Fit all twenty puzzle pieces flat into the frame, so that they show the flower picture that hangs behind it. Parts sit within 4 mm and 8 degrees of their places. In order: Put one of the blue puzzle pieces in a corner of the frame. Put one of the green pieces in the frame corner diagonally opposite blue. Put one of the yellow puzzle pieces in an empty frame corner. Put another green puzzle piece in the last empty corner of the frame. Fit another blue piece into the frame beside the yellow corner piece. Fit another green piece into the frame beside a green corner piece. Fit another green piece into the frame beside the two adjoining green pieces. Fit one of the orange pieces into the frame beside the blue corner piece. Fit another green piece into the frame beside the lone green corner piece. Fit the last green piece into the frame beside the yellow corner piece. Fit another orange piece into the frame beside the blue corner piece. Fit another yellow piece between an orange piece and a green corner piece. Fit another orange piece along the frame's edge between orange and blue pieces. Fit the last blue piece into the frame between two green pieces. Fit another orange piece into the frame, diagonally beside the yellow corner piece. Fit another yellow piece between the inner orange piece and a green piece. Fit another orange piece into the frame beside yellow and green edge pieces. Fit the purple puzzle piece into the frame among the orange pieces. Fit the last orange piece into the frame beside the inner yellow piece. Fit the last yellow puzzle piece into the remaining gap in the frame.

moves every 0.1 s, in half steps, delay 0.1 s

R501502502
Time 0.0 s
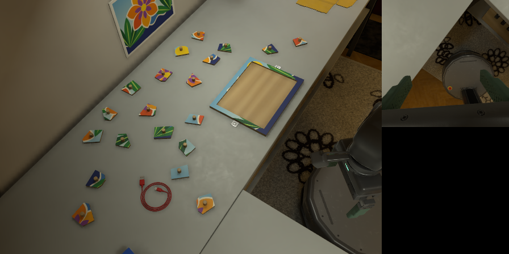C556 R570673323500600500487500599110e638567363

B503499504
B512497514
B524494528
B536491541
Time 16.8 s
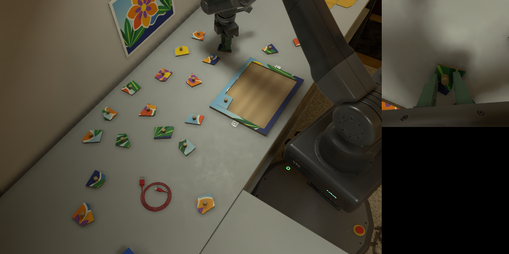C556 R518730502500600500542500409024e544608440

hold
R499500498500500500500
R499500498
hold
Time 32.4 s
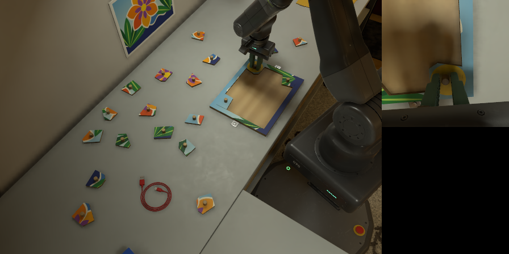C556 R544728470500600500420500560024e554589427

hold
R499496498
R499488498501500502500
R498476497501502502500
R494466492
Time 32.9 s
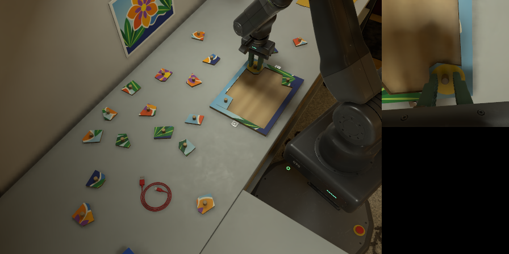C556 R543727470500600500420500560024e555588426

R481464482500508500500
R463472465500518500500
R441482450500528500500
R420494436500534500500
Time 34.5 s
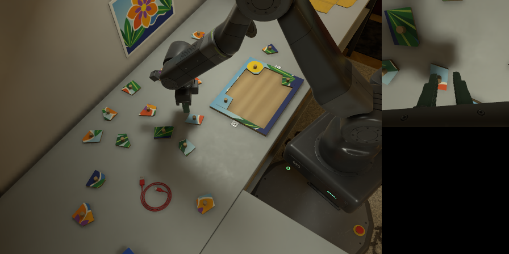C556 R477719417500600501508499600024e527589387

R428508439500534503500
R447514458500524503500
R469516473500514500500
R486514488500508500500
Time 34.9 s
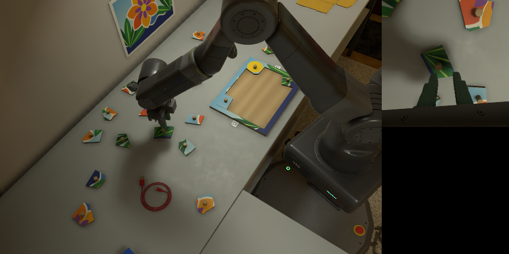C556 R461721404500600501532499595024e519595379

R498510497
R503504500
R503502500
hold
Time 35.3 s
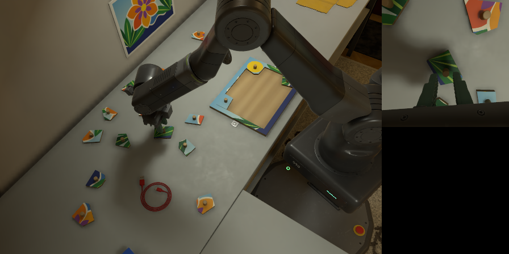C556 R459723402500600501536499593024e517597378

hold
hold
hold
R504500502
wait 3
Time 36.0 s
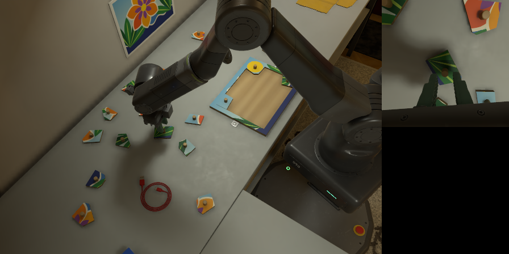C556 R459723403500600501535499594024e517597379

R502510499
R503520498
R502526499
R503528500
R503522500498500501500
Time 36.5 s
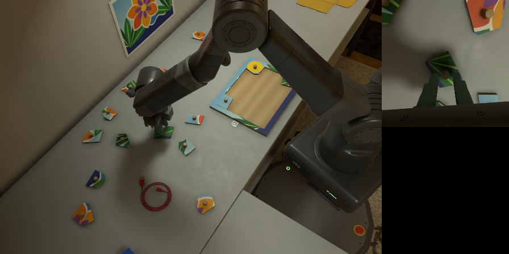C556 R459726402500600501535499594024e516599379

R503514500
R503508500
hold
hold
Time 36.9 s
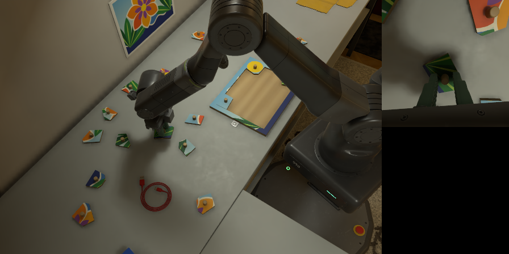C556 R459730403500600500535500594024e514601379

R502500499500500500476
hold
hold
hold
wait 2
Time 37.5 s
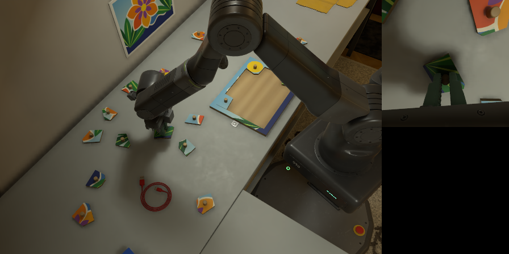C556 R459730402500600500535500594011e514601379

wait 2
R503488500
R504476499
R510462500500498500500
R517454502500494500500
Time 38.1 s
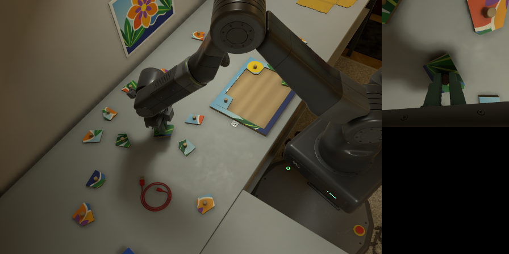C556 R460727402500600500535500594011e515599379

R539456505500488500500
R565464505500480500500
R593478509500470500500
R614492513500464500500
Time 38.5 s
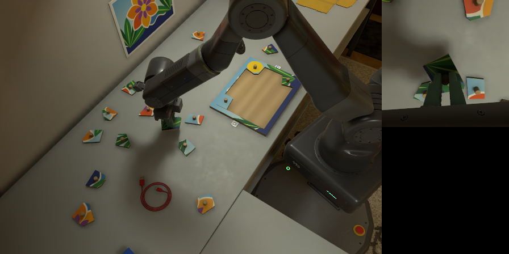C556 R469718403500600500524500597011e524591379

R625500514500462500500
R627502513502460499500
R629502514502460499500
R629502514502460499500
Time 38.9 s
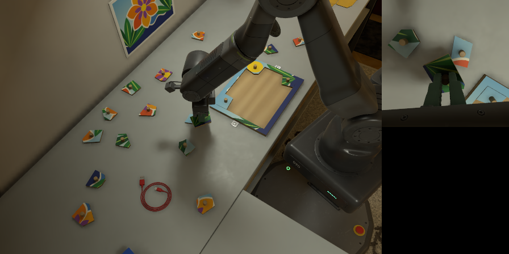C556 R496717406500600500495500600011e536582381

R629502514500460500500
R627502513500460500500
R625502514502460499500
R618502512502462499500
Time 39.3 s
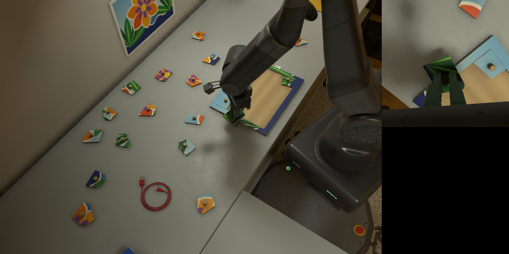C556 R523717410499600500466500594011e548575384

R599506510502468499500
R576514507502476499500
R546524504499486498500
R523532500499492498500
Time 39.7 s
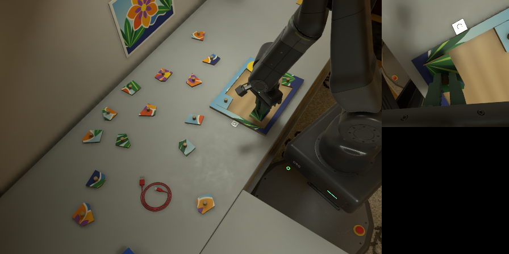C556 R543719412499600500447500585011e554572388

R507530499
R502524499
hold
hold
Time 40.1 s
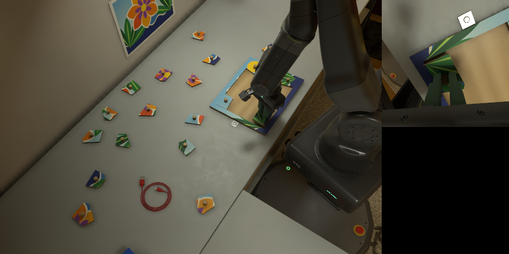C556 R544724412500600500445500583011e548576392

R502502499
hold
hold
R500506497
R500510497
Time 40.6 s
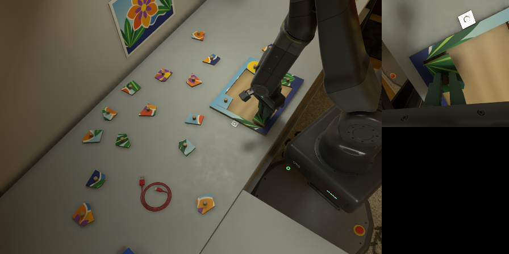C556 R544725412500600500445500583011e548577392

R500514497
R500514497
R500512497
R502510496
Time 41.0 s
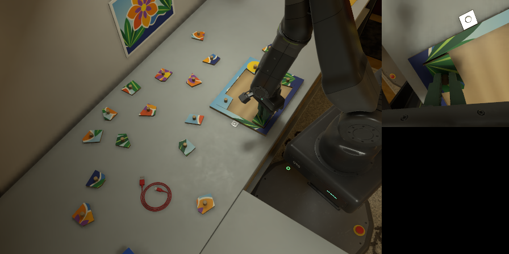C556 R544727412500600500445500583011e545578393

R502508496
R502508496
hold
hold
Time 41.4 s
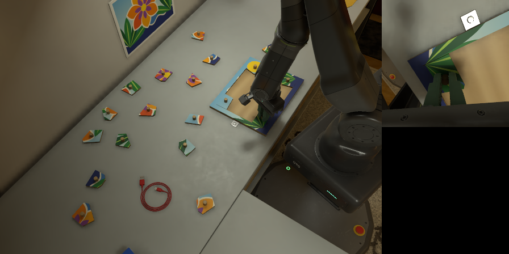C556 R544728411500600500445500583011e543580394

hold
R502504499500502500513
hold
hold
hold
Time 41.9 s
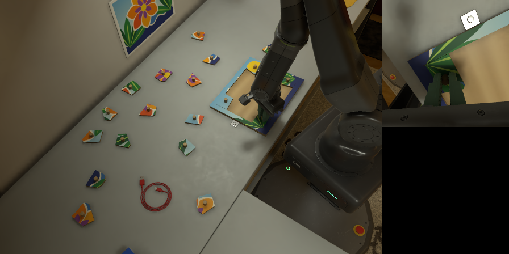C556 R544728411500600500446500584011e543580394

hold
hold
hold
R502494499
R500486500
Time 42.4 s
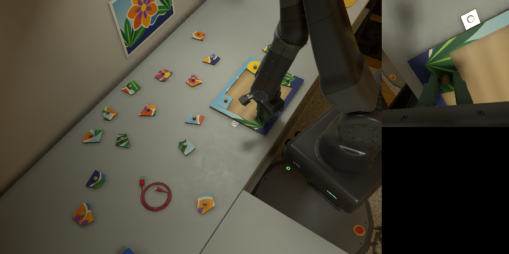C556 R544729411500600500446500584024e542580394

R497476500501500502500
R492468499
R476470498500498500500
R456480501500496500500
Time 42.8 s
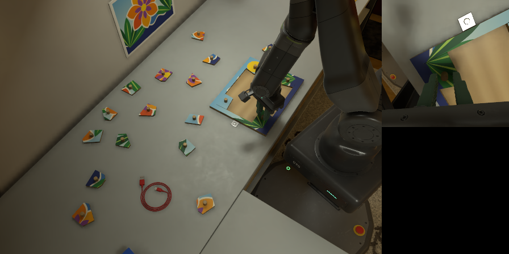C556 R543723411499600500446500584024e549576391

R430490504500496500500
R410496504500496500500
R394500504500494500500
R388502506500494500500
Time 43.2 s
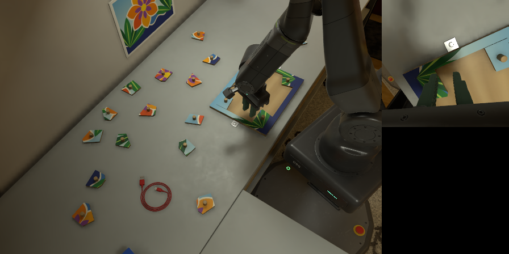C556 R529720412500600500443500582024e548575387

R385502505500494500500
R387502504500494500500
R392502505501494502500
R402502505501494502500
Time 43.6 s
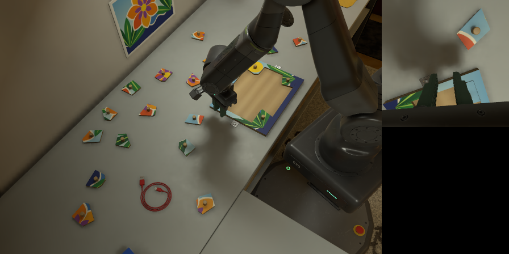C556 R505720414500600500440500580024e538581386

R424506503
R447512503498496501500
R471514502
R488512501
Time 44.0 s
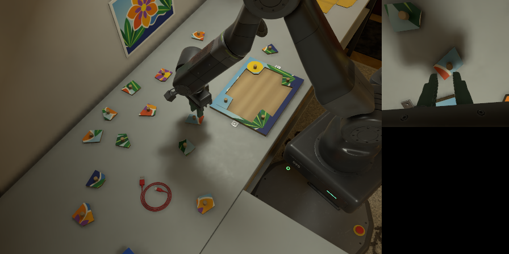C556 R487721415500600500437500577024e530586386

R497508500501500502500
hold
hold
R502510499
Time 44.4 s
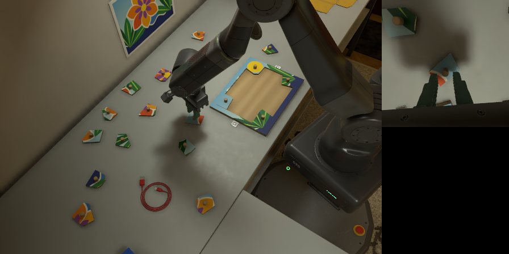C556 R485723415500600500436500577024e528588387

R502520499
R502528499
R503528500
R503522500
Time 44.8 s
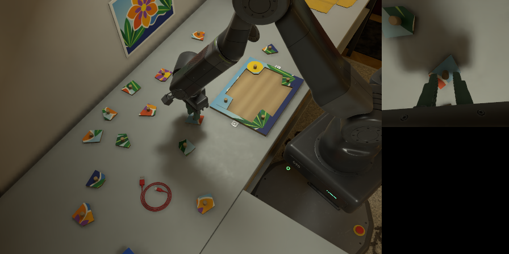C556 R485726415500600500436500577024e526590387

R502516499
hold
hold
R503500500500500500476
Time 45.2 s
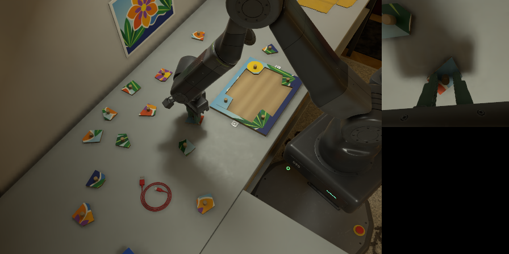C556 R485730415500600500436500577024e524592388

hold
hold
hold
hold
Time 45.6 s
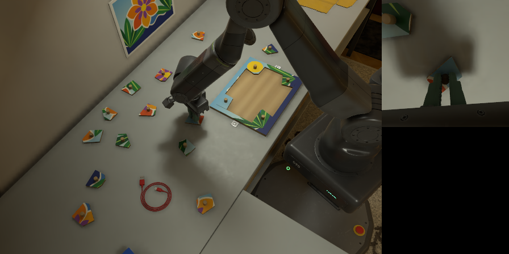C556 R486730415500600500436500577011e524592388

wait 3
R502490499
R502478499
R504464502500502500500
R509456505500508500500
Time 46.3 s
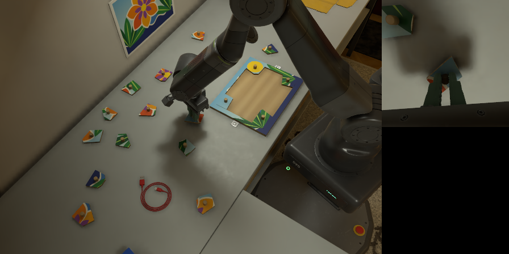C556 R486727415500600500436500577011e526591387

R517456515500518500500
R528466524500530500500
R541482537500544500500
R550494545500556500500
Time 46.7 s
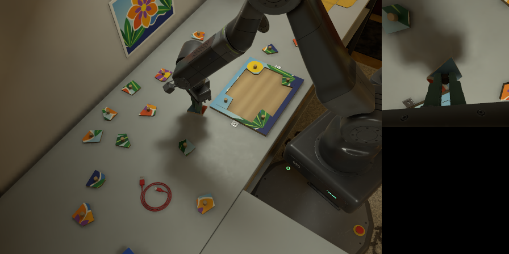C556 R490718419500600500450500587011e533585388

R556500550500562500500
R558500552500564500500
R559500553500566500500
R559502553500566500500
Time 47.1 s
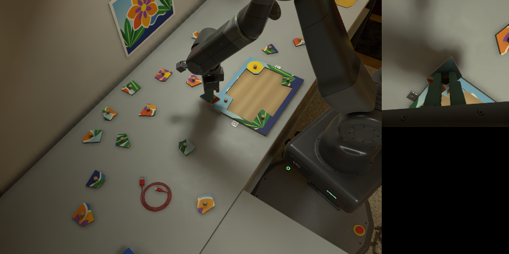C556 R501717430499600500495500600011e538583394

R559502553500566500500
R558502552502566499500
R558502552502566499500
R558502552500566500500
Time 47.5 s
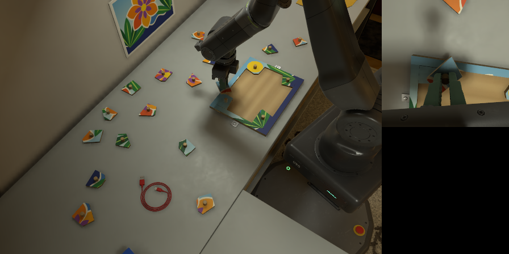C556 R514718441500600500543500590011e544582401

R559500553500566500500
R559500553500564500500
R556502550500562500500
R551502546500558500500
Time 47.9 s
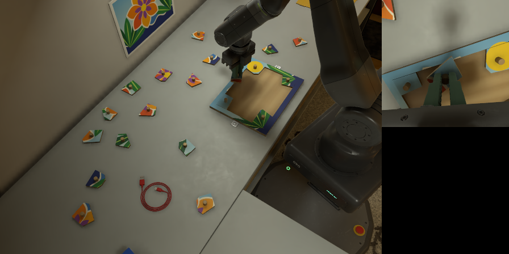C556 R526718453499600500580501560011e550581409

R541506537502548499500
R531512527502536499500
R519522515502522499500
R511530507500510500500
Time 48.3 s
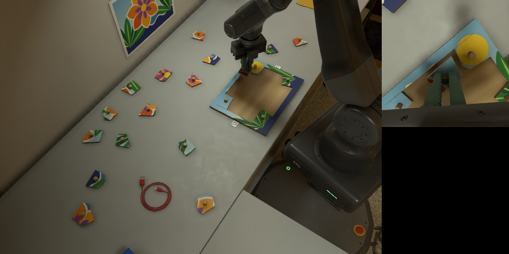C556 R534719460500600500595500531011e553582415

R503528500
R500522497
R500512497
hold
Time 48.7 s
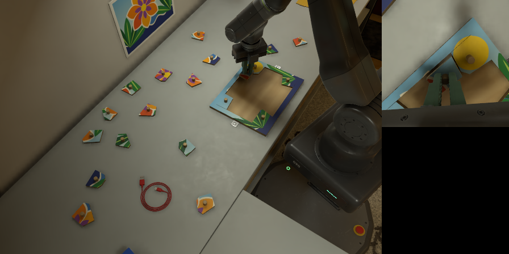C556 R535725461500600500596500528011e551585419

hold
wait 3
R498502497
hold
hold
